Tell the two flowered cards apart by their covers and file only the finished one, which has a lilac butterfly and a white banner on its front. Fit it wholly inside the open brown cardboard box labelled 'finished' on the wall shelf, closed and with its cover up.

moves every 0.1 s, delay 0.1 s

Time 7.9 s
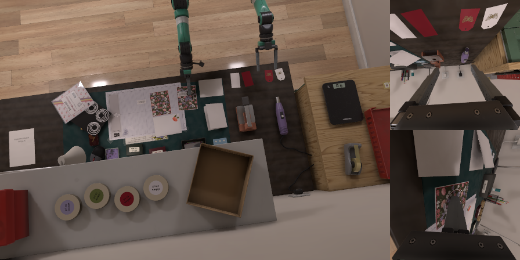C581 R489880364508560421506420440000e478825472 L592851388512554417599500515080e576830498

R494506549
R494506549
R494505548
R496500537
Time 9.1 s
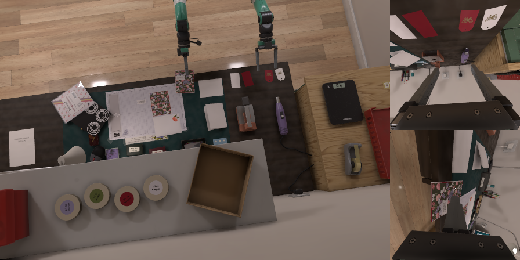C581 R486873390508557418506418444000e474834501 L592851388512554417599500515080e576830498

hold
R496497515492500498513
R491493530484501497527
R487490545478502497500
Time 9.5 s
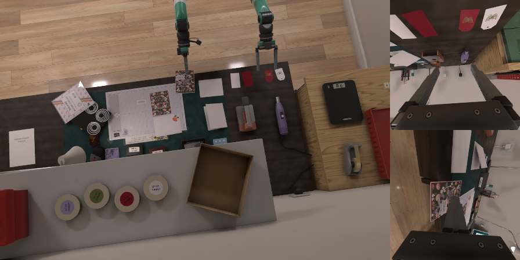C581 R486872391509554416505416447003e474834502 L592851388512554417599500515080e576830498

R486489550475503497522
R488497544474504497500
R491509535473503497503
R495521527473503498500
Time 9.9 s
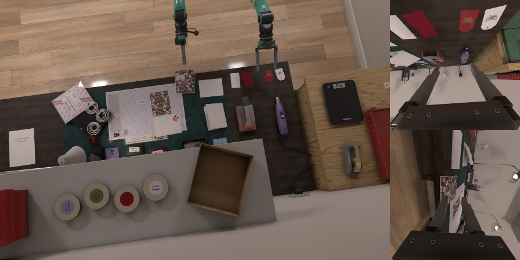C581 R482870405508530405500405469035e473833521 L592851388512554417599500515080e576830498

R498528520474502499500
R500529506479502500500
R499527489485503501500
R500520475
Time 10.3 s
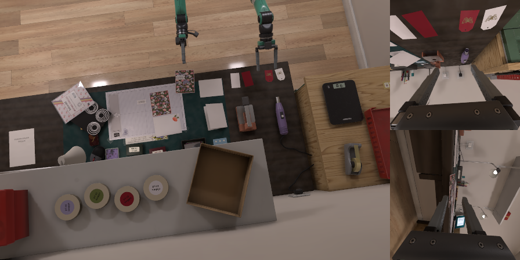C581 R481878410506505400498400495035e473834518 L592851388512554417599500515080e576830498

R500511468
R501505466499501501500
R500503467
R501501474
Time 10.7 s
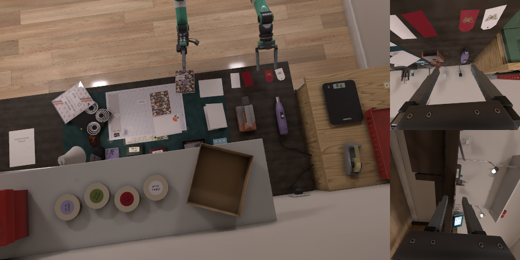C581 R481882401504500400499400500035e475834500 L592851388512554417599500515080e576830498

R500501483
hold
R500501498501500500465
hold
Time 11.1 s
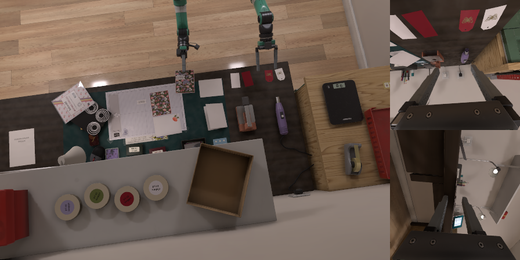C581 R481882395504500400500400500035e475832490 L592851388512554417599500515080e576830498

hold
hold
hold
hold
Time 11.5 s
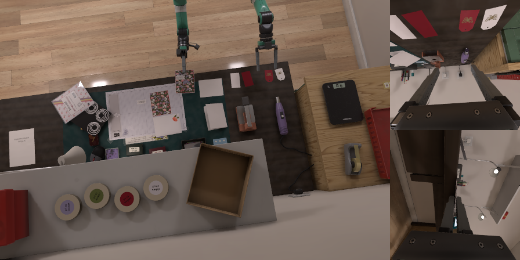C581 R481882395504500400500400500001e475832491 L592851388512554417599500515080e576830498

hold
hold
R500497500
R500490500500500500500
R499474502499500501500
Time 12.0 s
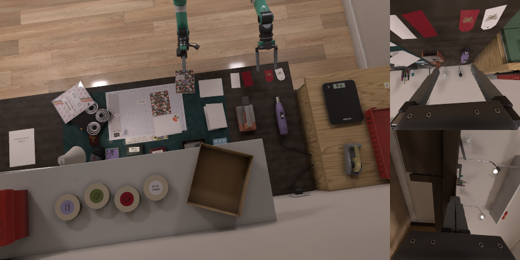C581 R481882395504500400500400500000e475832491 L592851388512554417599500515080e576830498

R499457504497501501500
R497441503493504504500
R496430499488508507500
R493422493484511509500
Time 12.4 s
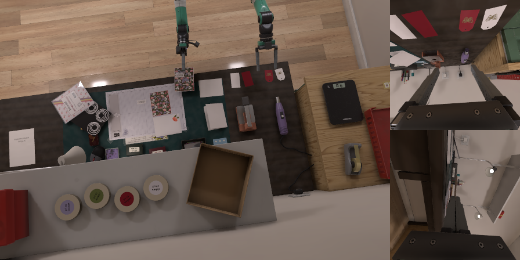C581 R481872396503498400501400502000e474834504 L592851388512554417599500515080e576830498

R491420488483514509500
R488421486485517508500
R486423483488518506500
R485425481491519504500
